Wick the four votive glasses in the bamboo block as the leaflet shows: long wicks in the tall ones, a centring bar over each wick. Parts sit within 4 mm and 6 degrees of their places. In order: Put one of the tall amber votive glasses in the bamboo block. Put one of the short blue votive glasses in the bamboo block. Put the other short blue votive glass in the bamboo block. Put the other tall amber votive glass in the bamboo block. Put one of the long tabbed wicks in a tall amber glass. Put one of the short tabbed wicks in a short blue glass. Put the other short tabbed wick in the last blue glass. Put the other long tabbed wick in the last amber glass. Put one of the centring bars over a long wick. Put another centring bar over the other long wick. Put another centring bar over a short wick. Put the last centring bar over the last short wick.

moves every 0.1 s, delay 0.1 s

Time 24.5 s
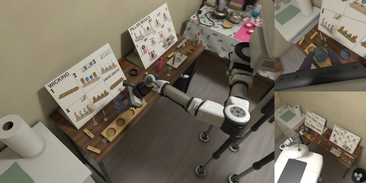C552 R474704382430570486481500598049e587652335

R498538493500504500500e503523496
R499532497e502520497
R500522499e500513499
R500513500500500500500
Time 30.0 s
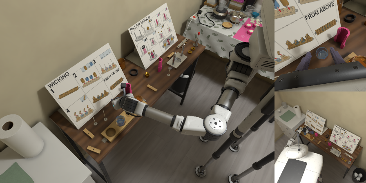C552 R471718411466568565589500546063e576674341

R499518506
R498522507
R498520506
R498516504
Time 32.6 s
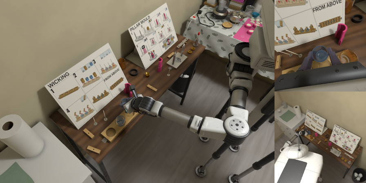C552 R482717400447568551570500572049e596662331

R509511491500495500500
R503508496500498499500
hold
R500501500499500500500
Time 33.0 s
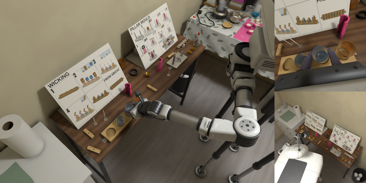C552 R486721397444568547564499577049e598661330

hold
hold
hold
R500505500
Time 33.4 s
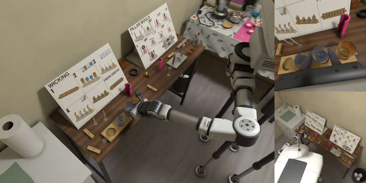C552 R486721397444568547564500577049e598660330

R501510501
R501512501
R500510500
R500509499
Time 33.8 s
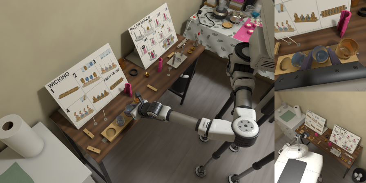C552 R486725397444568547564500577049e598663330

R500508500
R500505500
hold
hold
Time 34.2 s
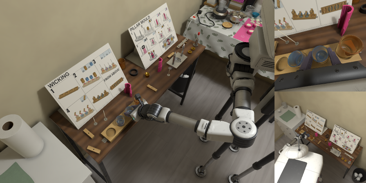C552 R486728397444568547564500577049e597664330

R500501499500500500514
hold
hold
hold
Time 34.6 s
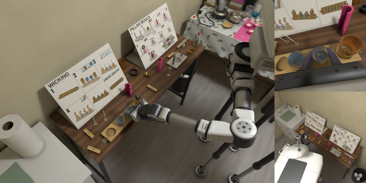C552 R486728397444568547564500577052e598664330

R500500500
hold
R500495501
R500487500
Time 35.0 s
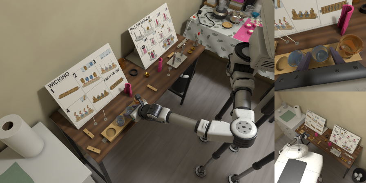C552 R486727397444568547564500577063e598664330

R500475500
R500463502
R501456506500499500500
R503453512
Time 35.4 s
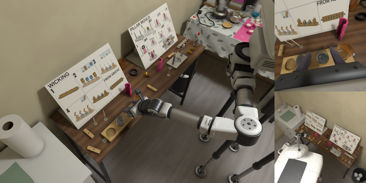C552 R486713398443568546564500577063e599655330

R505457522500499500500
R506466531
R506478540501499501500
R506489547
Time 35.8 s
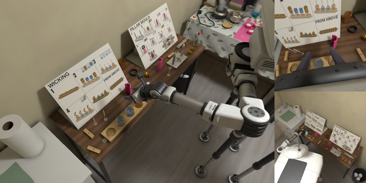C552 R489698410442568545562500578063e597641334

R505496551500499500500e475485514
R503499553500499500500e469497514
R500500554501498500500e464499518
R498500554
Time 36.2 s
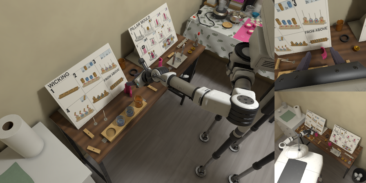C552 R490697433441568545561500580063e583636341

R495500554500499500500
R492500554500498500500
R489500553
R487499553e460505536
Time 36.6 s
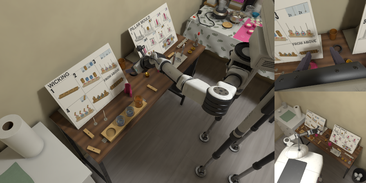C552 R487697456441568543559500581063e565639353

R484499551500499501500e462504540
R482501550500498501500e464506542
R480506548e467510543
R479513544501499500500e472513540
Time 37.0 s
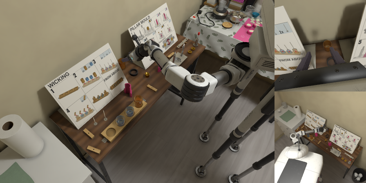C552 R479698478439567542558500582063e549642371

R482521534500498500500e477519534
R487529522e483524524
R492530512e490522513
R497523504e495515506
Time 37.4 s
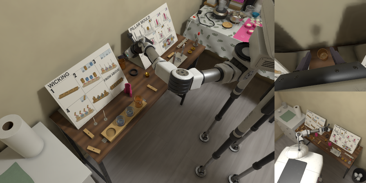C552 R473709490439568541556500583063e541650382

R499513501e498509501
Re500504498
R500502499
hold
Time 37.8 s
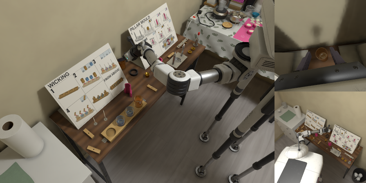C552 R473713490439567541556500583063e541653383

R500500500
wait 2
R498510501
R496519503
R495523504
